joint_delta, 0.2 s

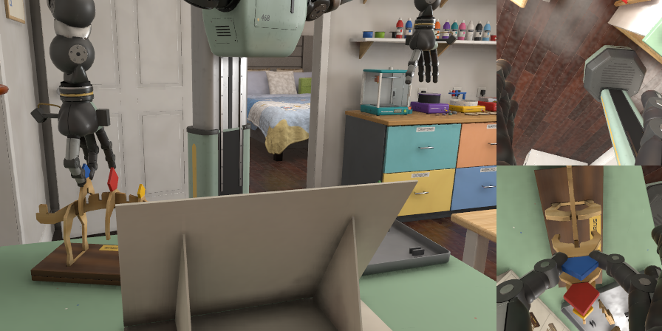R joints 60 112 -94 101 -59 7 -49, 194 -650 203, -4 5 -100, -62 78 6, 19, tips 0 -20 144, 23 77 145, 0 17 146, -23 79 145. L joints 133 64 -130 123 -80 14 -126, 423 349 371, 0 0 -100, 0 -100 0, 126, tips 0 76 145, 23 -74 147, 0 -74 147, -23 -74 147. Torso joints 841. Base. Camera 1003 -1040 439, -67 70 -25, 72 69 1

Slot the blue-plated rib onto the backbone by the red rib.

R495487492487507504499485t500514495i500500500m500477490r500500500 B500500500
